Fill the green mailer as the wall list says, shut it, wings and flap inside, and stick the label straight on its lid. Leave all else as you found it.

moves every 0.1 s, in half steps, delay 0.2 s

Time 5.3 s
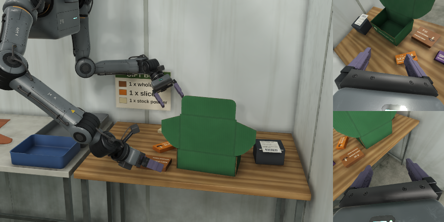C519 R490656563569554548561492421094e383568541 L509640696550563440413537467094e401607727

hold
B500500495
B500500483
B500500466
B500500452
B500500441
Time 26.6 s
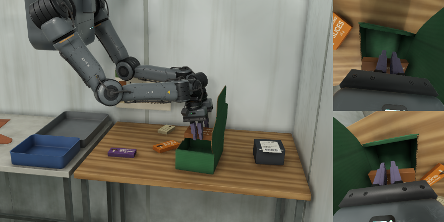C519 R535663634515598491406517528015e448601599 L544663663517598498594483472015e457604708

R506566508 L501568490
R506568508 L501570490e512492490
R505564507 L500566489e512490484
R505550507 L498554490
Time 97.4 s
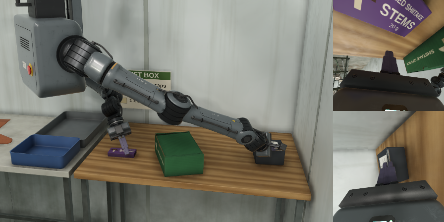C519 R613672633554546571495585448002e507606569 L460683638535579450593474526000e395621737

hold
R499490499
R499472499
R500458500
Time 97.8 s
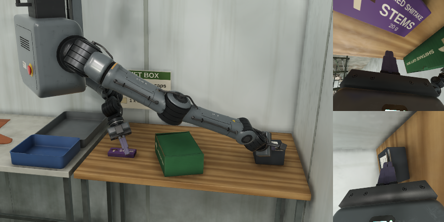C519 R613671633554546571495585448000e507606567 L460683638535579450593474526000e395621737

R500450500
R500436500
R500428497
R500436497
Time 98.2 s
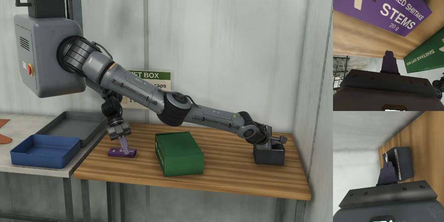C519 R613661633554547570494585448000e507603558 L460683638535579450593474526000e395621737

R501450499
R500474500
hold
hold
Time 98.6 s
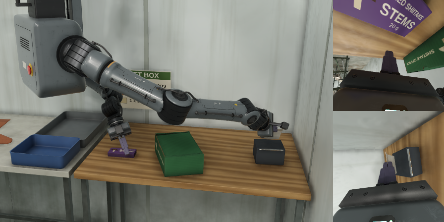C519 R613648632554547570495585448000e508600553 L460683638535579450593474526000e395621737

hold
R500500500 B499499500
B496495499
B489487497
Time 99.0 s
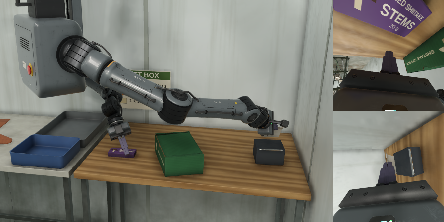C519 R613649633554547570495585448000e508600553 L460683638535579450593474526000e395621737

B480477495
B473468494
B467461493
B462456492
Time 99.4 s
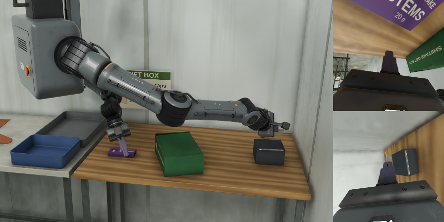C519 R611648621554547570494585448000e505600539 L458683628535579450594474524000e395621725

B460454491
B459453490
B460454491
B463457492
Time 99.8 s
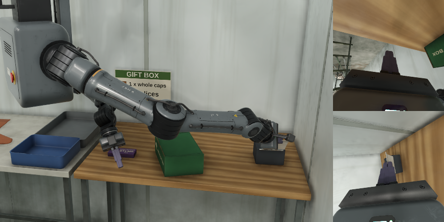C519 R607649589556547568493585448000e498600510 L454683600533579449594474522000e393621698

B467462492
B473469493
B480477495
B488486498
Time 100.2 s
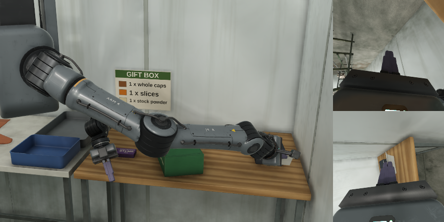C519 R602649559558547567491585448000e492600485 L450683574532579448595474520000e392621676

hold
hold
hold
hold
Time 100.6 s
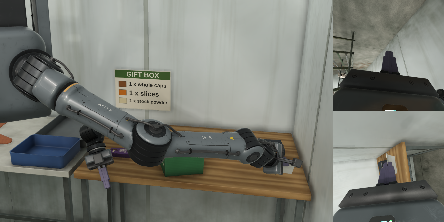C519 R601649551558547566491585448000e491600480 L449683567532579448595474519000e391621671

hold
hold
hold
R486496515500498500500 L502494521507506493519
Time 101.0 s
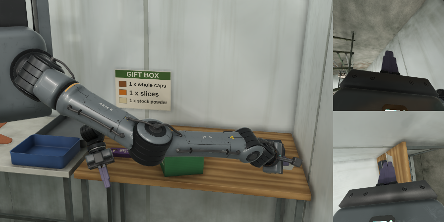C519 R601649552558547566491585448000e491600480 L449683568532579448595474519000e391621671

R469490531500496500500 L505486548516514485500
R451486550500496500500 L507480578526524478500
R436480566500494500500 L514474594534532472500
R425478575500492500500 L524472607538534470500
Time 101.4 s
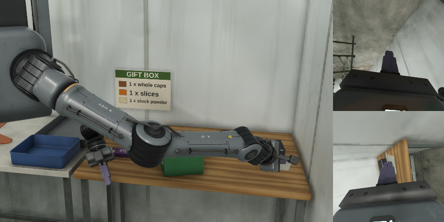C519 R596647556557547567492585448000e489601477 L449681575534581452593466509000e389616677

R422480578500490500500 L535470612540534472500
R420484581500490500500 L547468611543536474500
R418486582500490500500 L557468610544538476500e504436531
R420488581500490500500 L565470609544536478500
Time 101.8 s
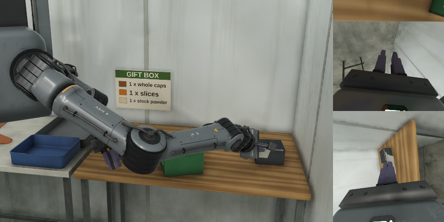C519 R580643573553547571495585447000e487603474 L456674599542584467581449473019e387603687

R418492582500490500500 L572470608545534481500
R418496582500492500500 L578470602542534484500
R420496581500492500500 L583470599540534486500
R420500581500490500500 L589472596541532489500e531460499
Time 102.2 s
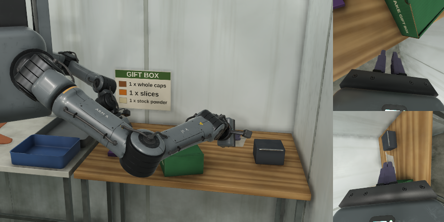C519 R561640591548547574499585447000e486607477 L470667623548586483560453435019e389591691

R418504582500490500500 L591474590541530491500e541458494
R420508581500490500500 L595474588539528493500
R420510581500490500500 L597474584537526493500
R417512581500492500500 L591476576534524496500
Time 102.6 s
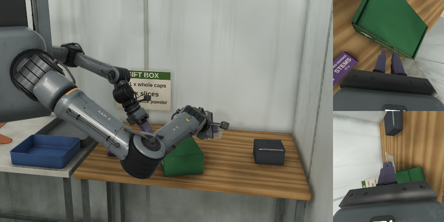C519 R543641609543547577503585447000e486612486 L490661644553585497538473412019e397583689

R418516580500492500500 L580480566531522496500
R425518572501492501500 L561486549523516496500
R432518565501492501500 L539490531515510498500
R450514549500494500500 L519494515
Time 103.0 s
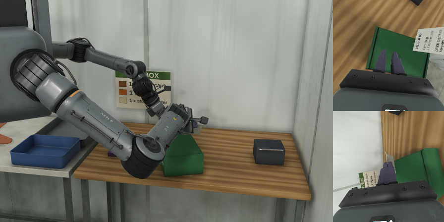C519 R525644627538547580506585447000e484618497 L509656660556583508521495402019e406578685

R467508532500496500500
R485504516
hold
hold
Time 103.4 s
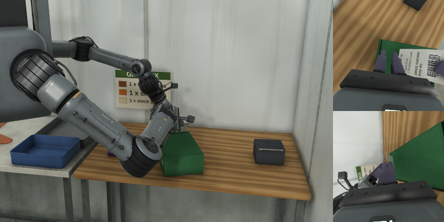C519 R515646637534547581508585448000e483620504 L513655663557582510518500402019e407578684

hold
R500516500
R500532500500498497500
R499536499
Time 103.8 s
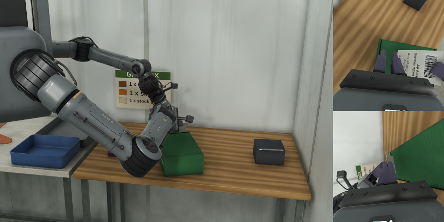C519 R515647637534547581508585448000e483621503 L513655663557582510518500402019e407578684

R500532497 L501502496
R502532491 L505510483
R505534483 L506520467
R505534477 L505528456
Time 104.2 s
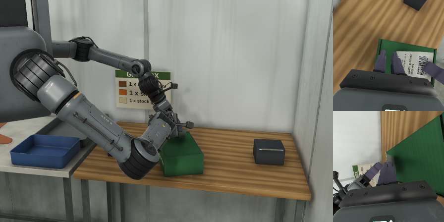C519 R515654637534547582510585448000e481623503 L513656663557582510518500402019e408578683

R502536480 L507530452
R501536487 L508528459
R502532491 L506528467
R501518496 L505526480
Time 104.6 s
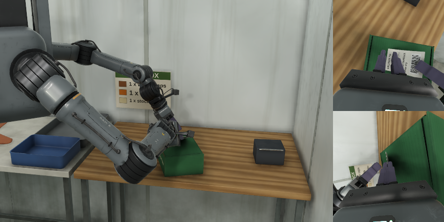C519 R516662632534547582509585448000e479624500 L515662653557582510518500402019e413582679

R500506497 L501526490501500501500
L500524497
R500500500500500500514 L501520499
L500512500
